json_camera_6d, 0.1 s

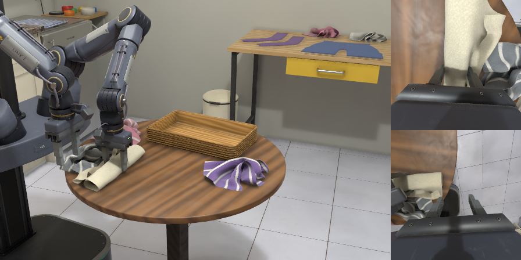R -360 74 1364, 0 92 39, -40 36 -84, 62. L -258 114 1552, 0 92 40, -92 -16 37, 53. Camera 731, 0 -92 -39
{"right": {"position": [-0.360, 0.074, 1.364], "rotation": [0.915, 0.155, -0.373, -0.404, 0.358, -0.842], "gripper": 0.062}, "left": {"position": [-0.258, 0.114, 1.552], "rotation": [-0.403, 0.364, -0.840, -0.915, -0.159, 0.370], "gripper": 0.053}}

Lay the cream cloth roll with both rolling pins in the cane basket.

{"right": {"position": [-0.361, 0.074, 1.364], "rotation": [0.915, 0.155, -0.373, -0.404, 0.358, -0.842], "gripper": 0.062}, "left": {"position": [-0.256, 0.108, 1.548], "rotation": [-0.404, 0.363, -0.840, -0.915, -0.158, 0.372], "gripper": 0.049}}
